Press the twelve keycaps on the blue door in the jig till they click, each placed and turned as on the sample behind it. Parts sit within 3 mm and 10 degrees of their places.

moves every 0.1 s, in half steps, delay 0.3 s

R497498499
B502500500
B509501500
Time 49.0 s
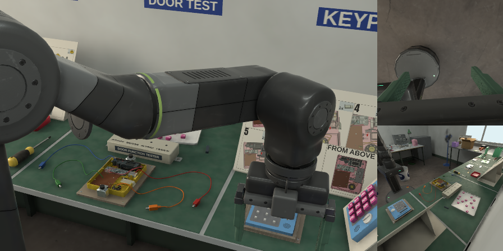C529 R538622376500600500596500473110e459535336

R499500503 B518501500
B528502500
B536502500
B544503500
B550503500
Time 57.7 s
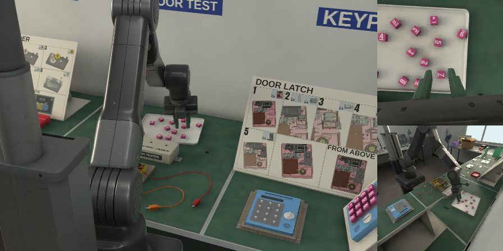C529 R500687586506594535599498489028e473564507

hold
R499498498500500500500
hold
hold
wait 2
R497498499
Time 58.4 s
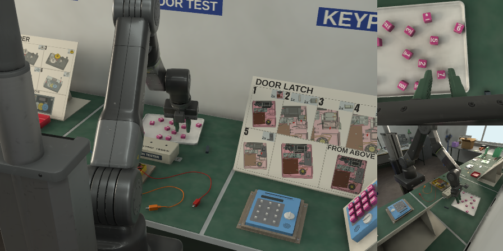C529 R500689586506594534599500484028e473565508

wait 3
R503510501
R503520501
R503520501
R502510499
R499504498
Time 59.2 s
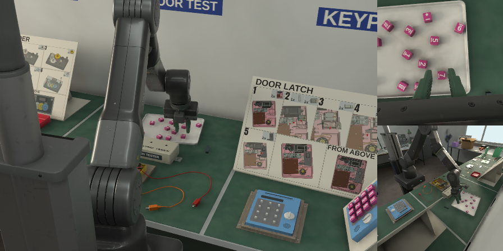C529 R500691587506594534599500484028e473567509

hold
hold
R501498497500498500472
hold
hold
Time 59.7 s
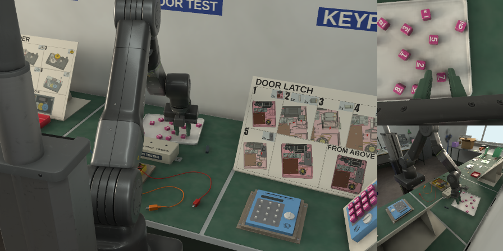C529 R500693587506594534599500484028e473568510

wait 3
R499498498
R499490498
R499480498
R499468498
R500462500
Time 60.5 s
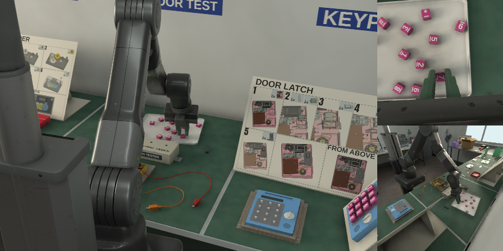C529 R500693587505594534599500485016e473567510

R500474500
hold
R499498498
hold
R501496496
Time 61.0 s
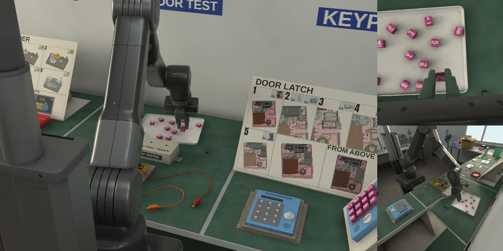C529 R500686587505594535599500485016e473564507

R502486495499496498500
R507472489499492496500
R520458467499484492500
R535450443497474486500
R549454419494468483500
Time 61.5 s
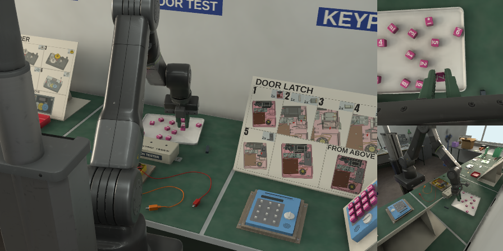C529 R501683586506594534599498488016e473562505

R558464402491466480500
R563474397491464480500
R564480394488464479500
R563486392489464481500
R563490392489464483500
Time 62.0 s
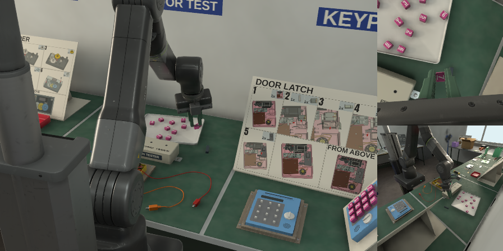C529 R514672564511594532597483519016e477550489

R564494394488462483500
R564496394485462488500
R561500391484462497500
R558504390483460506500
R557508392484458514500
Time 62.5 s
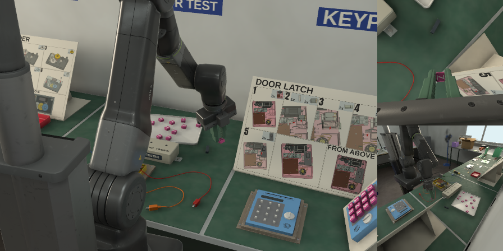C529 R530670538515595527582473550016e482544477

R555510393486458520500
R553516394490458525500
R549522400496458529500
R539532418498464530500
R527540439501470527500
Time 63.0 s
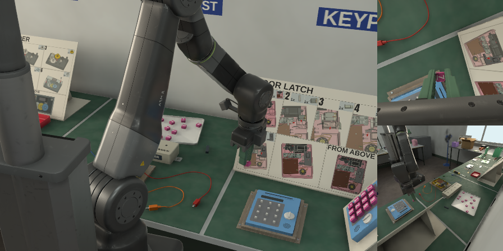C529 R546672508496599517558489581016e495543467

R513536466501480521500
R503526486500488513500
R497512497502494506500
hold
R499498498500500500500
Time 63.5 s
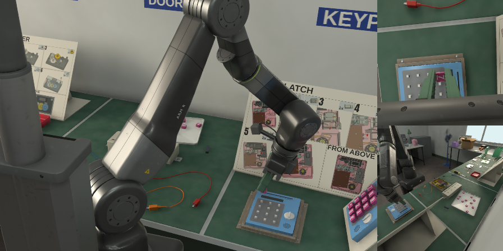C529 R554681491468594512535500594016e516552466

hold
R497500499
R495510498500502500500
R494520494
R496520495500502500500
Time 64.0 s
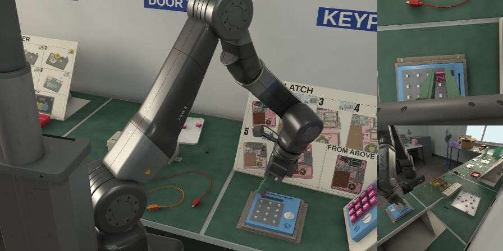C529 R554682491467594512533500594016e518554466

R497514499
R497510499
R497510499
R499510498
R497508499
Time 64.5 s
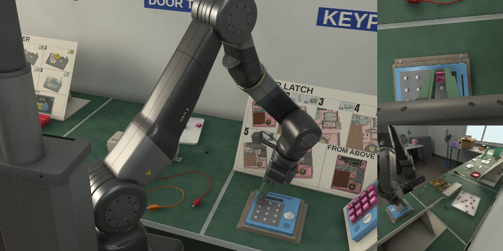C529 R553687490467593512535500594016e520556468

R497504499
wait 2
R497508499
R497510499
R497512499
hold
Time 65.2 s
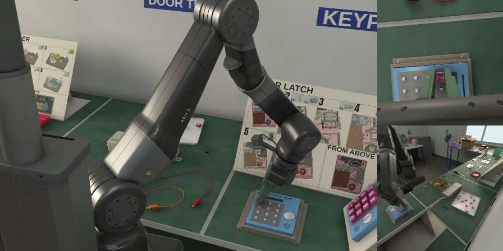C529 R553688490467593512535500594016e521557468

hold
R497506499
R497500499497500499510
R497500499499500498506
hold
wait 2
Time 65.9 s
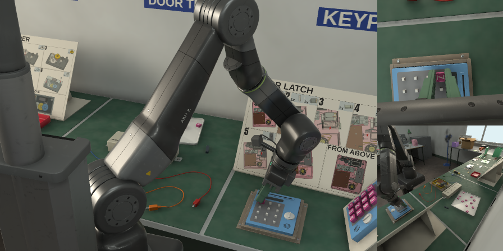C529 R553689490467594512535500594016e521557468

hold
R498496501
R498486501
R495476504500502500500
R480466528497510497500
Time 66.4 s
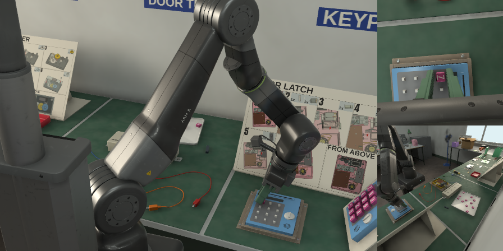C529 R553689490467594512535500594022e521557468

R463464558495520491506
R451476581496528482500
R446492594498532477500
R447500600501534474500
R447504602506534470500
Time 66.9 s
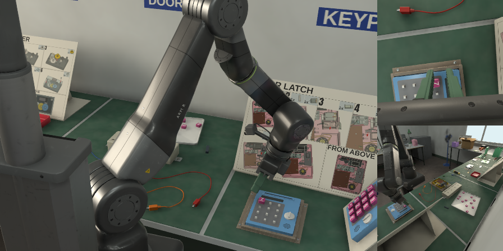C529 R548682499473595513545500590022e509551470

R448504604511532471500
R446504604513532476500
R446504604515532484500
R446504604516532490500
R445500602515530499500
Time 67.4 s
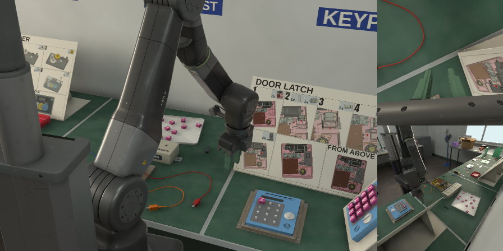C529 R534682527503598520568483571028e491549481

R444498603513528506500
R440496600510528511500
R435494598509528514500
R431492597510528516500
R428494594508528516500
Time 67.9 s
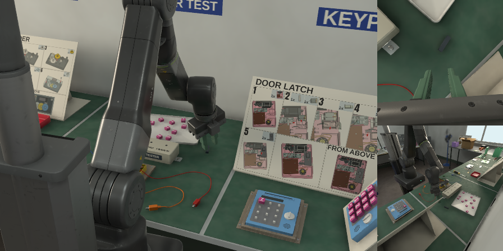C529 R519683556513595529585474546028e480554494

R426494588508526516500
R423494587508526516500
R420494586508528516500
R418496585506528517500
R419502582505526515500
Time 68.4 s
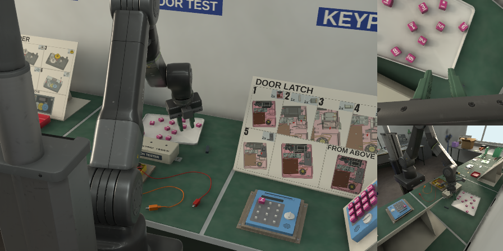C529 R499681582508594533597485520028e470560504

R422508579505526513500
R433518567503522509500
R447526549505518507500
R470526528504514505500
R489520510503508501500
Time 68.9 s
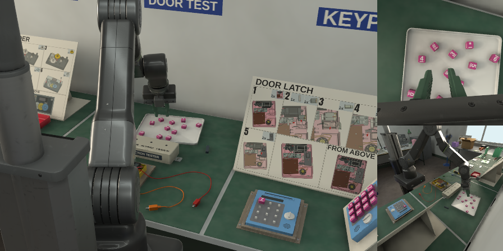C529 R479682603504593536600497496028e462569512

hold
R499502498
hold
hold
hold
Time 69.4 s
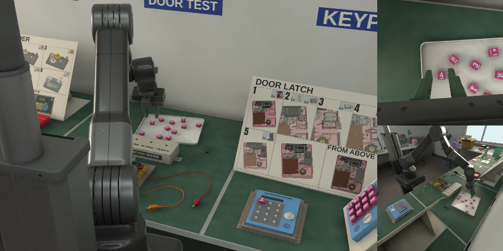C529 R471688611506593537599500485028e457576518

hold
R503498497
hold
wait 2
R502510499500504500500
R504522499500506500500
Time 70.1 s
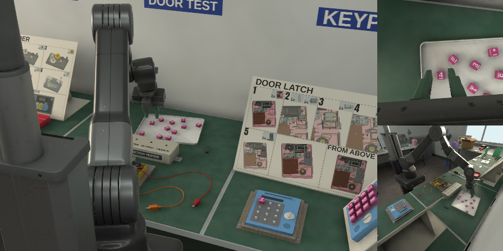C529 R471688611506593537599500486028e457576518

R502522499
R501512497
R501504497501500502500
hold
hold
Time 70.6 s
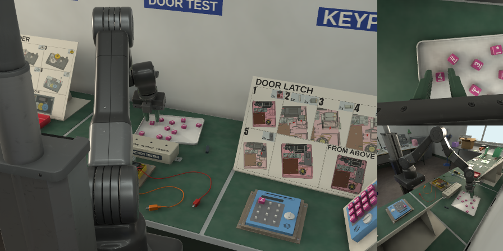C529 R472693611507593537599500483028e457578519

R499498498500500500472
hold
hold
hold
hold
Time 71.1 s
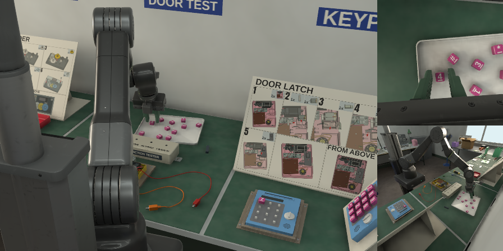C529 R472693611506593537599500483016e457578519

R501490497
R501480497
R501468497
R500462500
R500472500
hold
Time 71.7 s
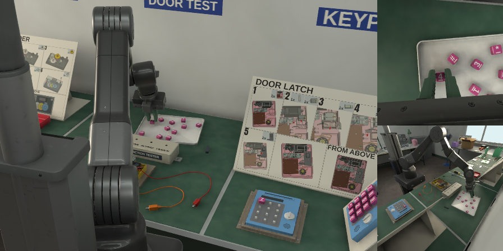C529 R472690611506593537599500483016e457576518

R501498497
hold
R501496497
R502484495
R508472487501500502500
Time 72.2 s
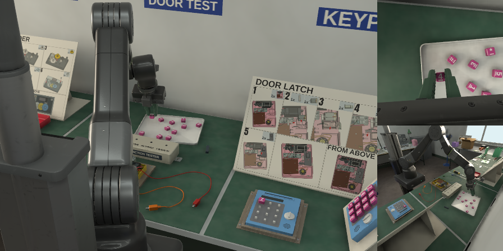C529 R472686611506593537599500483016e457575517

R521462465499502503500
R538458440499504503500
R552462420499504503500
R562470406496504501500
R565478398496504499500
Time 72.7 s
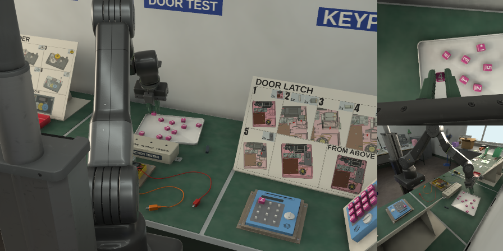C529 R476679604505593537598502482016e460567510

R567482397496504499500
R567488397495506498500
R567490397494506496500
R567492395494506496500
R567494397496506495500
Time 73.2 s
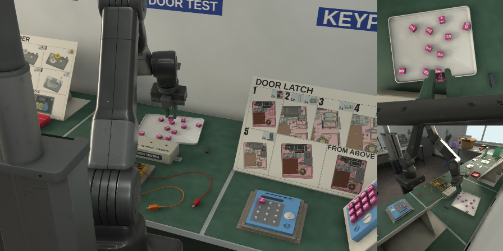C529 R492673580506594534598502478016e467555497

R567496397496506495500
R565496398494506496500
R567498397494506496500
R567500397494506494500
R567502395494506494500
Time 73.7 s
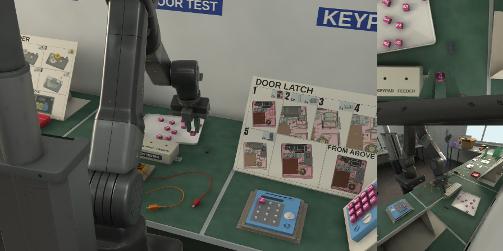C529 R510672552511595530596497473016e474546483

R567502395494506494500
R567504397494506494500
R567504397495506493500
R568508399496506495500
R566510400499504498500
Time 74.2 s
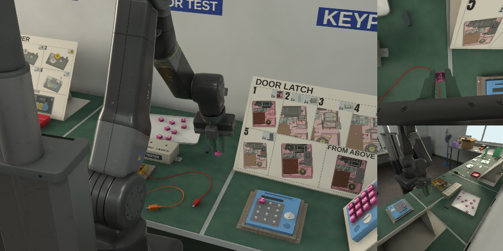C529 R529672523517596524594491468016e481541471

R565516402504504501500
R562522406508504504500
R551530422511502507500
R537536442513500508500
R521532469513500506500
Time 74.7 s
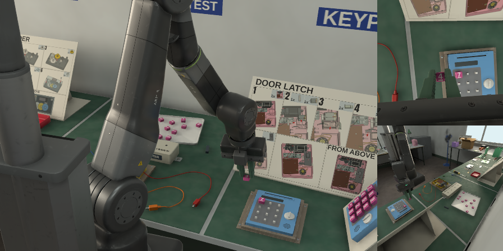C529 R546675496519595525593491464016e491540461

R507524489510500505500
R499512498
hold
hold
hold
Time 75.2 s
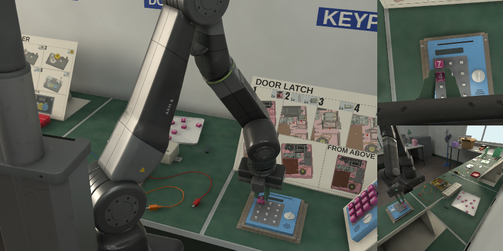C529 R554684486513593535593500463016e506544457

hold
R498498501
R496498501
R496500501
hold
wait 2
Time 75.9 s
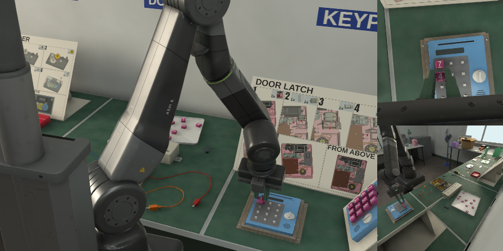C529 R553684486514593535593500463016e506544457

R497510499
R497520499500498500500
R499518498
R499512498
R498510501
R498508501
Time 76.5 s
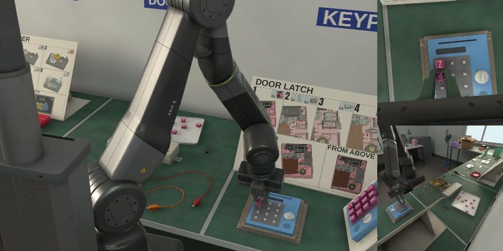C529 R553687486513593535593500464016e509546458

R498504501
hold
hold
R498508501
R498510501
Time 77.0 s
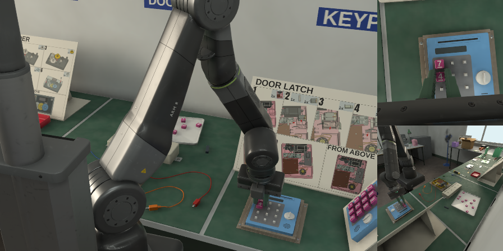C529 R553688486513593535593500464016e510547459

R498512501
R498510501
hold
hold
R498506501
R498502501500500500510
R498500501500500500506
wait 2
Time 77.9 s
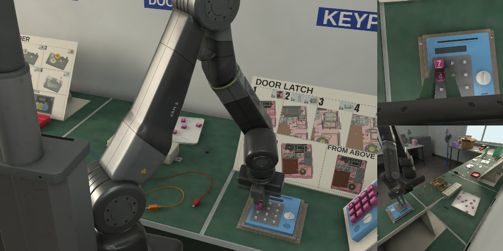C529 R553688486513593535593500464016e510547459

R498498501
R497488499
R495474504500502500500
R482458526499516504500
R468448552498532507506
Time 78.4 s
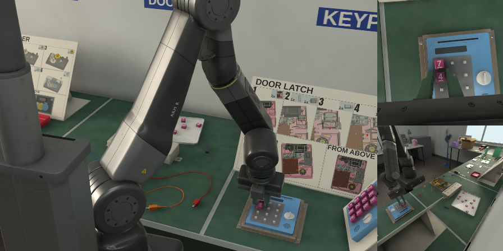C529 R553688486513593535593500464022e510547459

R459458568496540508500
R457476575496540508500
R454486578498540507500
R450488586501542508500
R444490592503546509500
